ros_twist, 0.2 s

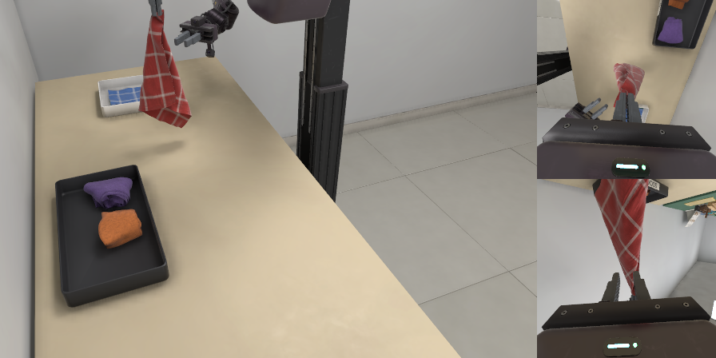R 364 -25 306, 71 70 0, -70 71 0, 23. L 445 85 438, 0 -5 -100, 100 0 0, 2. Base. Camera 632 1335 803, -30 -75 -60, -93 37 0

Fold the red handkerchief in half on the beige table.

right_twist: {linear: {x: 0.020, y: 0.159, z: 0.093}, angular: {x: 0.00, y: 0.00, z: -0.61}}
right_gripper: {position: 0.023}
left_twist: {linear: {x: 0.002, y: 0.000, z: -0.001}, angular: {x: 0.00, y: 0.00, z: 0.00}}
left_gripper: {position: 0.003}
cmd_vel: {linear: {x: 0.000, y: 0.000}, angular: {z: 0.00}}
